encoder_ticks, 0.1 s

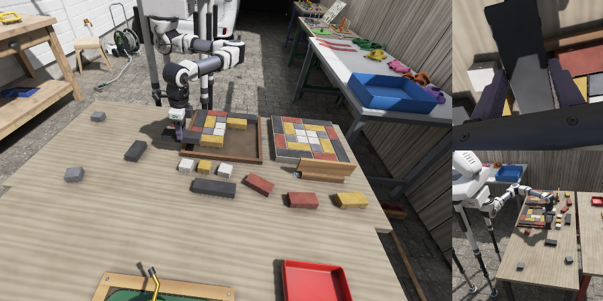R joints -73 93 87 105 86 92 58, 703 169 904, 0 -1 -100, -100 0 0, 49. Torso joints 610. Base. Camera 1328 365 1405, -74 -2 -68, -9 99 6
1220,3103,3034,3241,3027,3096,2704,49,610,0,0,2048

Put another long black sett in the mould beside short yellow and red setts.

1170,3100,3039,3204,3034,3095,2790,39,610,0,0,2048
